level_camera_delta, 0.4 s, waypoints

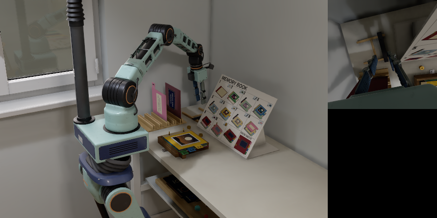R 186 831 2202, 14 98 13, 54 3 -84, 38. Base. Camera 954, 0 37 93, 100 1 0

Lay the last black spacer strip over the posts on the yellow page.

R514513507497500496500 B500500500
